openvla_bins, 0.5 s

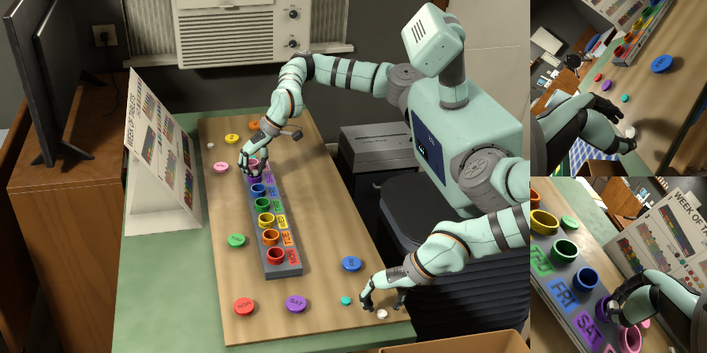R -28 -14 1423, 3 82 58, -94 21 -25, 14, tips 12 25 104, 18 51 105, 4 52 105. L 238 258 1074, 2 82 58, 100 4 -9, 37, tips 13 -15 105, 17 -64 105, 3 -64 105. Base. Camera 871, -1 -82 -57

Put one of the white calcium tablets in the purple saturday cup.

128 126 127 128 127 127 65 127 120 129 128 134 128 128 135 129 128 128 128 128 128 128 117 128 128 128 128 128 128 128 128 128 128 128 128
